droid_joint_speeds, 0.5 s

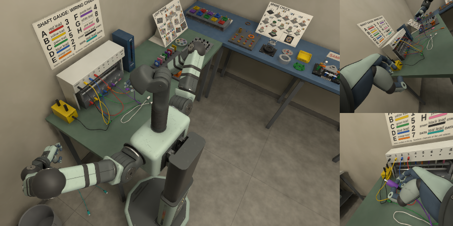R joints 163 48 -22 132 -32 -6 -14, 427 -195 1123, 3 87 -50, 100 -5 -2, 2, tips 14 28 90, 15 48 91, 5 38 53, -8 36 47. L joints 169 45 -38 118 -38 -36 -70, 393 300 1103, 5 -41 -91, -67 66 -34, 14, tips 14 -21 90, 14 -58 91, 6 -37 62, -8 -34 55. Torso joints 807. Base. Camera -255 452 2106, 31 -54 -79, -81 -59 8

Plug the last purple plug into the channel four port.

[-0.08, -0.64, -0.04, 0.04, -0.09, 0.50, 0.81, 1.00, -0.003, 0.000, -0.002, 0.000, 0.000, 0.000, 0.000, 0.000, 0.000, 0.000, 0.000, 0.000, 0.01, 0.00, 0.00, 0.01, 0.00, 0.00, 0.00, 0.83, 0.000, 0.000, 0.000, 0.000, 0.000, 0.000, 0.000, 0.000, 0.000, 0.000, 0.000, 0.000, 0.000, 0.000, 0.000, 0.000]
